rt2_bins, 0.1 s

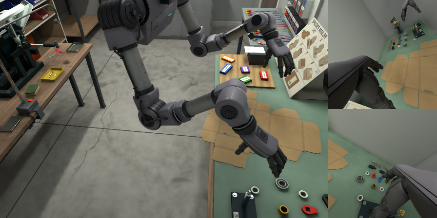R 537 -317 1052, 0 0 -100, 100 0 0, 96, tips 15 -12 123, 26 105 124, 5 106 125, -16 106 122, -40 102 103. L 527 216 1044, 12 -10 -99, -73 66 -15, 96, tips 15 12 123, 26 -105 124, 5 -106 125, -16 -106 122, -40 -102 103. Base. Camera 489 -817 1660, -35 66 -67, 90 42 -5

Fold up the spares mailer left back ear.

0 128 128 128 128 128 128 0 128 128 128 128 128 128 128 128 128 128 128 128 128 128 128 128 128 128 128 128 128 0 128 128 128 128 128 128 128 128 128 128 128 128 128 128 128 131 128 125
